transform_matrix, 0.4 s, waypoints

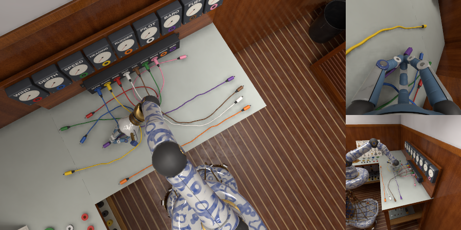R 551 224 891, -9 81 -58, 82 39 41, 0, tips 0 -7 148, 4 3 148, -7 5 149. Base. Camera 342 50 2018, 16 -9 -98, -50 -87 0
matrix: -0.558 0.825 -0.090 0.551 0.442 0.388 0.809 0.224 0.702 0.412 -0.581 0.891; gripper: 0.000; thumb: 0.000 -0.007 0.148; index: 0.004 0.003 0.148; middle: -0.007 0.005 0.149
base: 0.000 0.000 0.000

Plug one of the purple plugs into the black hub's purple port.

matrix: -0.547 0.834 -0.070 0.551 0.456 0.366 0.811 0.221 0.702 0.412 -0.581 0.900; gripper: 0.008; thumb: 0.000 0.009 0.140; index: -0.013 -0.007 0.136; middle: 0.012 -0.007 0.136
